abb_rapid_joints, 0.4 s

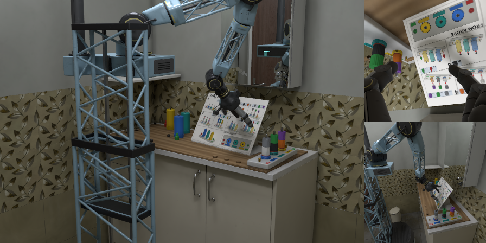R joints 54 66 32 132 13 -54 -115, 610 -227 1054, 61 -25 -75, 54 82 16, 106, tips 0 -69 176, 30 125 157, 0 60 178, -30 124 157. Torso joints 854. Base. Camera -1356 -1179 1493, 81 54 -20, 56 -83 0
MoveAbsJ [54.2,65.8,31.5,131.7,13.0,-54.4,-115.0], vmax, fine, tool0;
g_MoveTo 105.8;
Set_thumb [0.0,-69.1,176.1];
Set_index [30.3,124.6,156.5];
Set_middle [0.0,60.0,178.1];
Set_ring [-30.3,124.3,157.3];
Set_torso [853.7];
Set_base [0.0,0.0,0.0];

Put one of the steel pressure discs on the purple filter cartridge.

MoveAbsJ [44.1,65.5,36.1,131.3,33.0,-52.0,-115.0], vmax, fine, tool0;
g_MoveTo 76.4;
Set_thumb [0.0,-55.9,176.1];
Set_index [30.3,124.7,156.4];
Set_middle [0.0,41.3,171.2];
Set_ring [-30.3,123.9,157.6];
Set_base [0.1,0.0,0.0];
